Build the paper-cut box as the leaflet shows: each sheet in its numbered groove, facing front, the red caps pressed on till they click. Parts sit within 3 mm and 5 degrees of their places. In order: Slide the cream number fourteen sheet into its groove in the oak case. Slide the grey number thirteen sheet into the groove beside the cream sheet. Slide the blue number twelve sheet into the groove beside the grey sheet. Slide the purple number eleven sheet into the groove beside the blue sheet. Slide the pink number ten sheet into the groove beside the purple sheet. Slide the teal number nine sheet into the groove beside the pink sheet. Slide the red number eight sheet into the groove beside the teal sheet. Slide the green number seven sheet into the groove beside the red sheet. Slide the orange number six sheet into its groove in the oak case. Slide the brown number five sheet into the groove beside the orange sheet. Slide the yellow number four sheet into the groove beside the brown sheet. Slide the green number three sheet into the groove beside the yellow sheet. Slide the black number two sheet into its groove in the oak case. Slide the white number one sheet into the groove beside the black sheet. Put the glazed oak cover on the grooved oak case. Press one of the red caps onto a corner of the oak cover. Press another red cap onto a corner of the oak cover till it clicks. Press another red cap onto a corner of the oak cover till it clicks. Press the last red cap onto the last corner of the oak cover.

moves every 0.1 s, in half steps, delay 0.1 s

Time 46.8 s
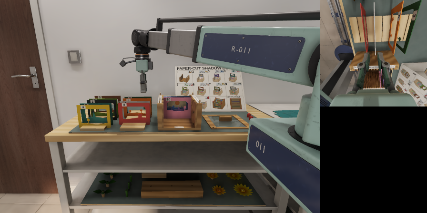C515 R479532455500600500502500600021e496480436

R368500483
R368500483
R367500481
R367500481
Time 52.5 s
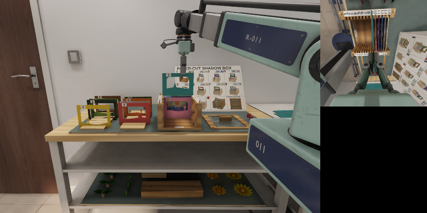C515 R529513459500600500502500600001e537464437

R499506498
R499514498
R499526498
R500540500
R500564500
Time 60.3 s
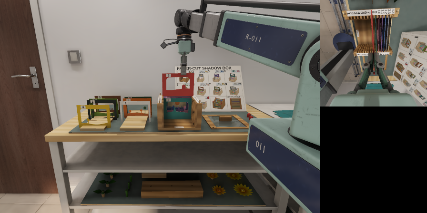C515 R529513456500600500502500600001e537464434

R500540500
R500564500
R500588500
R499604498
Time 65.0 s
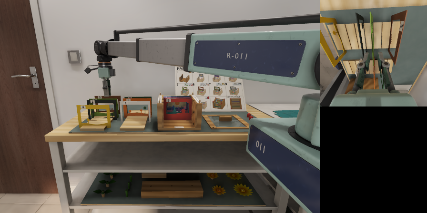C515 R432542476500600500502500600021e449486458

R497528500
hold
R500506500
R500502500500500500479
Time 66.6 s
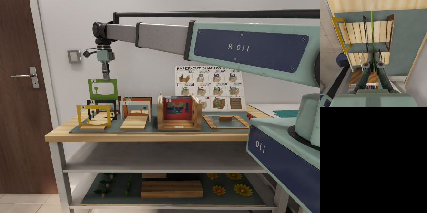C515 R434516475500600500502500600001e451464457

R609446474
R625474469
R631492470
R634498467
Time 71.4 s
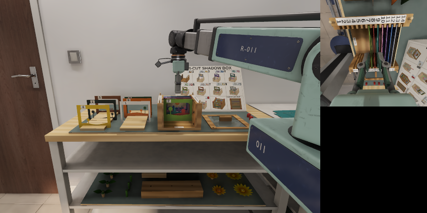C515 R518533458500600500502500600021e525480436

R372498556
R370500555
R370500555
R375504554
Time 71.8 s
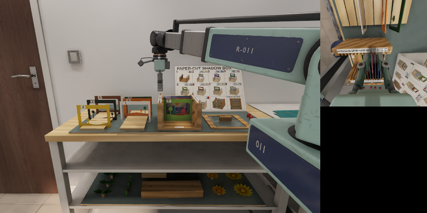C515 R499532466500600500502500600021e511480444

R393522547
R415540538
R447540523
R473526511
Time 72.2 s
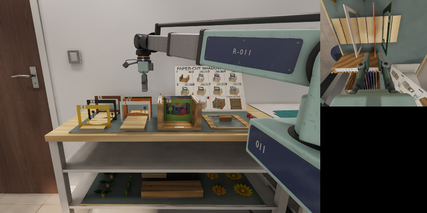C515 R479536475500600500502500600021e491483454

R492512503
hold
hold
hold
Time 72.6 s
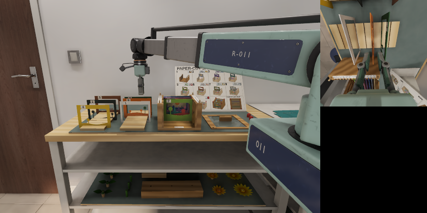C515 R477539475500600500502500600021e490485455

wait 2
R500516500
R499530498
R499542498500498500500
R499542498
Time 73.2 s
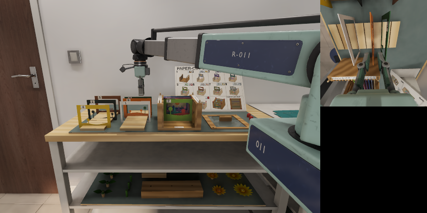C515 R477542475500600500502500600021e490488454

R500530500
hold
hold
R500502500500500500479
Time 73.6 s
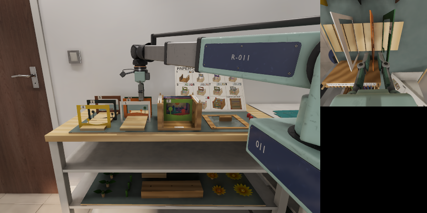C515 R477546475500600500501500600021e490491454

R500500500
hold
hold
hold
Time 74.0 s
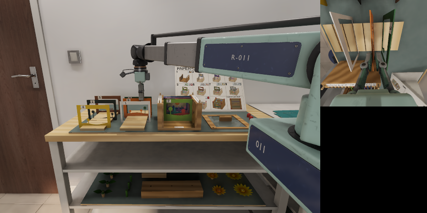C515 R477546475500600500501500600001e490491454

hold
R500494500
R500464500
R500428500
R500392500
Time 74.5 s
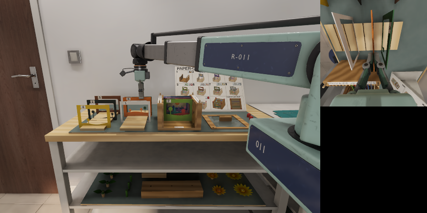C515 R477544475500600500502500600001e490490454

R502372499
R511362494
R526366488
R555388473
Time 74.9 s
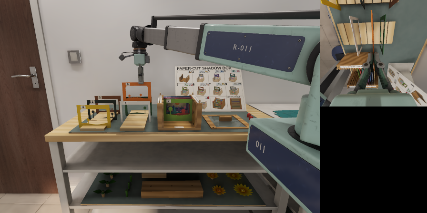C515 R478520474500600500501500600001e492468454

R585418460
R610454446
R622480439
R628494437
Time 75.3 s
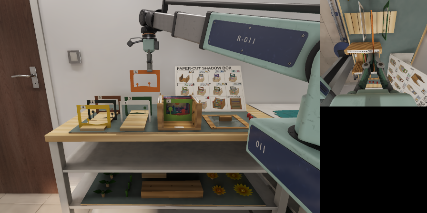C515 R494509467500600500502500600001e506459446

R631500437
R631500437
R628502437
R613514443
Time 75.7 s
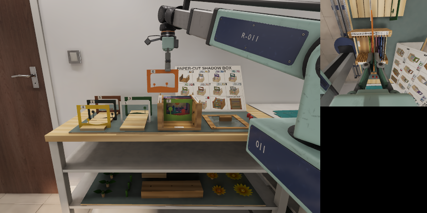C515 R516509456500600500501500600001e526460435

R593526454
R561526471
R532518486
hold
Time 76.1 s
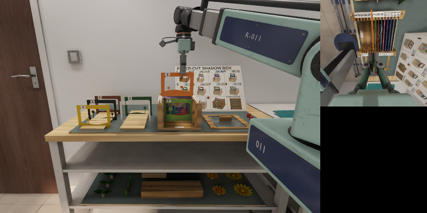C515 R528513450500600500501500600001e537464428

hold
R500502500
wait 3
R498506501500502500500
R497514500
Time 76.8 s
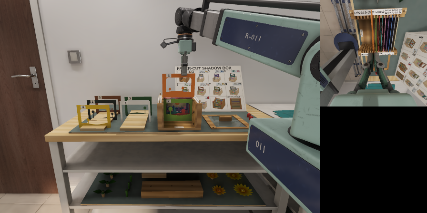C515 R529513450500600500501500600001e537464428

R497526500
R499540498500502500500
R500564500
R500588500
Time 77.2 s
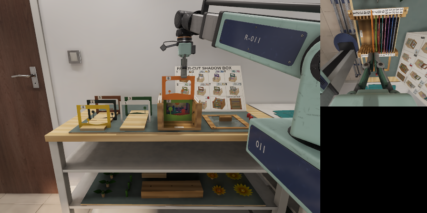C515 R528518450500600500503500600001e537469428

R500604500
R502606499
R502586499
R500562500
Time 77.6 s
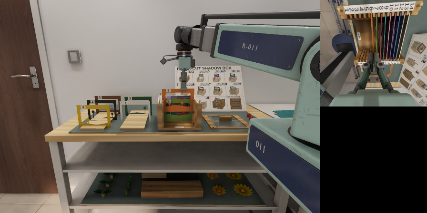C515 R528533450500600500503500600001e537480427

R500534500
R500516500500500500515
R500506500
hold
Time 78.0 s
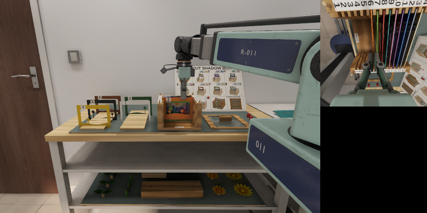C515 R529541450500600500503500600002e538487427

hold
hold
hold
R488470507
R470444513
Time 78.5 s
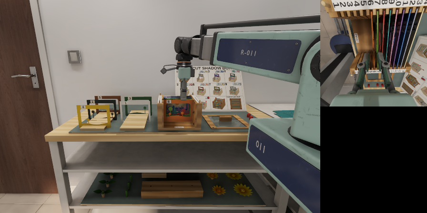C515 R528541450500600500503500600021e537487427

R436442529
R405464543
R382484556
R372494561
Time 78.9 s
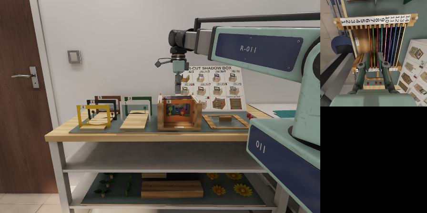C515 R517533455500600500503500600021e525480434

R370498560
R371500559
R370502560
R370502560
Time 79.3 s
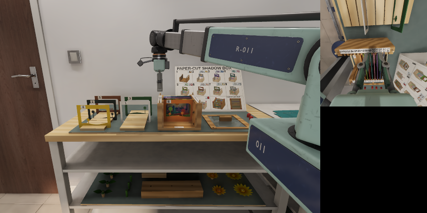C515 R496532465501600500503500600021e505479445

R370500560
R370500560
R371500559501498502500
R371500559
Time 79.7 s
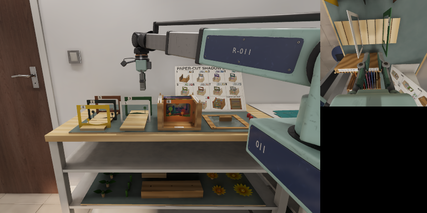C515 R477533474501600500503500600021e490479454

R371500559
R370500560
R370500560
R373504558
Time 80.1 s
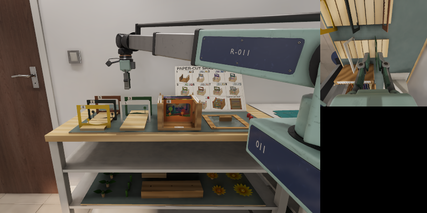C515 R455532484500600500502500600021e470479464

R389522550
R412540540
R448540525
R474526512
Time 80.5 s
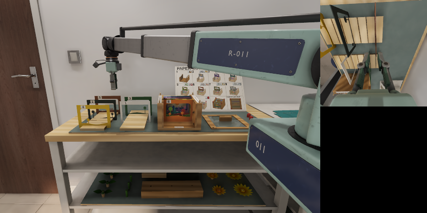C515 R434537493500600500502500600021e449483475

R492512503
hold
hold
hold
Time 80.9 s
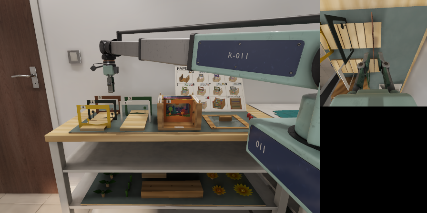C515 R432539494500600500502500600021e448484475

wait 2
R499516498
R497530500
R497542500
R498540501
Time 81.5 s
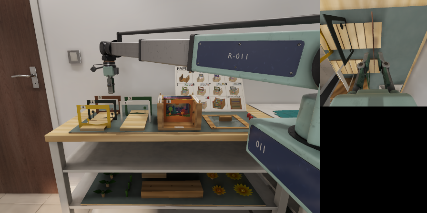C515 R432542494500600500502500600021e448488475

R498528501
R500516500
hold
R500502500500500500479
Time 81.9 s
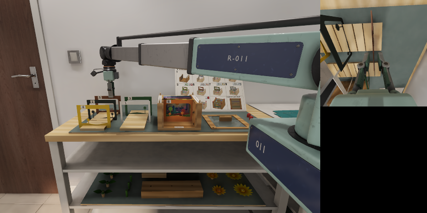C515 R432546494500600500502500600021e448491475

R500500500
hold
hold
hold
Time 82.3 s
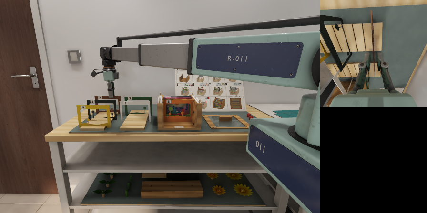C515 R432547494500600500502500600008e448491475

hold
R500494500
R500464500
R500426500
R500390500
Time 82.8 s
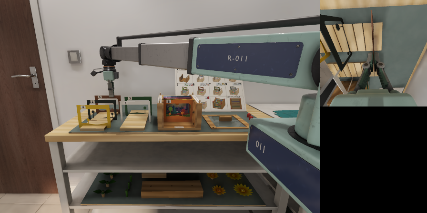C515 R432543494500600500502500600001e448487475

R502370499
R511362494
R526366488
R556390472
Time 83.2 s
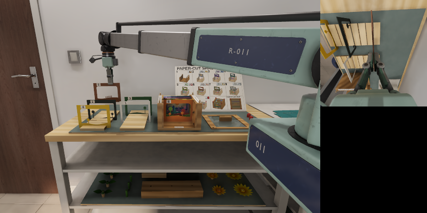C515 R433522494500600500502500600001e449467474

R588420457
R611454445
R625478439
R630494435
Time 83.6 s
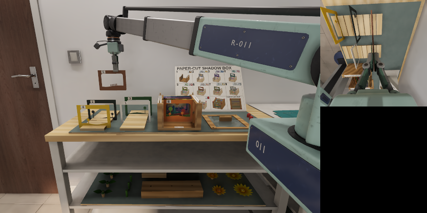C515 R445510488500600500502500600001e460458469

R630500435
R630500435
R631502437
R631502437
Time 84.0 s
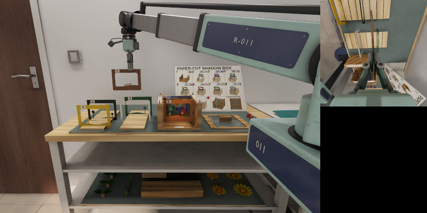C515 R466509477499600500502500600001e481458457

R632500436
R630498435
R631500434
R630500435
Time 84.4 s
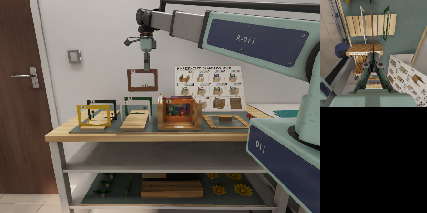C515 R488509467499600500502500600001e501459446

R630500435
R631500437
R628502437
R616514444
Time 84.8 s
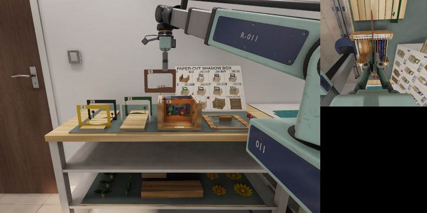C515 R510509456499600500502500600001e522460434

R595526452
R562526470
R531518484
R509508495
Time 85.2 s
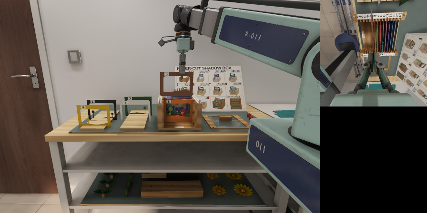C515 R528512447500600500502500600001e538464425

R500504500
hold
hold
hold
